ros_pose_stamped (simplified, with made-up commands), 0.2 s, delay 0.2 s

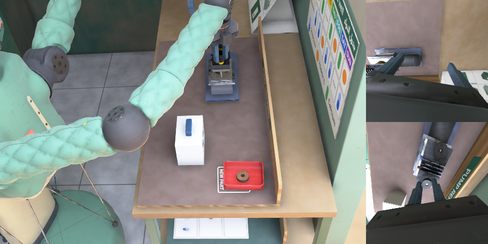R 685 387 190, 0 0 -100, 67 74 0, 25. L 533 619 238, 0 0 -100, 0 100 0, 110. Camera 1005 -724 1125, -28 62 -73, 95 31 -9
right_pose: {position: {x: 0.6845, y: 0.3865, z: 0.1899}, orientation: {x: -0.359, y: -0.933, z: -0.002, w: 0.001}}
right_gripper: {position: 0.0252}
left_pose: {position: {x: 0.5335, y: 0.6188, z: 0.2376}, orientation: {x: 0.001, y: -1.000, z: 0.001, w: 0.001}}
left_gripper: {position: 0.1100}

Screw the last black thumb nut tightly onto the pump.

right_pose: {position: {x: 0.6842, y: 0.3871, z: 0.1902}, orientation: {x: -0.734, y: -0.679, z: 0.000, w: 0.000}}
right_gripper: {position: 0.0003}
left_pose: {position: {x: 0.5335, y: 0.6190, z: 0.2375}, orientation: {x: 0.001, y: -1.000, z: 0.001, w: 0.001}}
